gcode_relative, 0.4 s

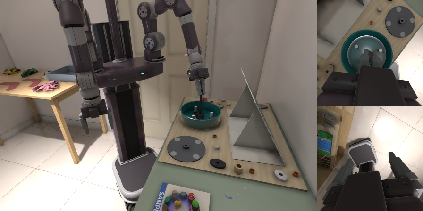R 346 -237 935, 0 0 -100, -17 -98 0, 94. L 377 293 978, 50 -14 -85, -28 -96 0, 10. Base. Camera 1044 -270 1367, -80 37 -47, 45 89 -6

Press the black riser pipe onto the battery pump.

T2 G91 G1 X0.1 Y-0.1 Z-4.3 A0.0 B0.0 C0.0 S0.4
